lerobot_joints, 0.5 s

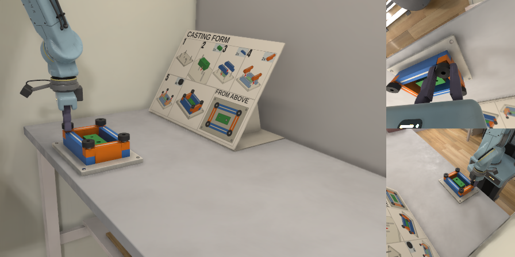R joints -27 26 -5 130 -2 28 24, 409 147 70, 0 0 -100, 24 97 0, 26. Torso joints 500. Camera 87 -837 390, 57 76 -31, 81 -59 4
{"j1.pos": -26.7, "j2.pos": 25.6, "j3.pos": -4.8, "j4.pos": 130.0, "j5.pos": -1.9, "j6.pos": 28.4, "j7.pos": 24.5, "grip.pos": 36, "t1.pos": 499.8}

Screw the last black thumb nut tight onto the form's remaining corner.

{"j1.pos": -39.8, "j2.pos": 28.0, "j3.pos": -23.8, "j4.pos": 128.8, "j5.pos": 16.4, "j6.pos": 31.7, "j7.pos": 70.3, "grip.pos": 0, "t1.pos": 499.9}
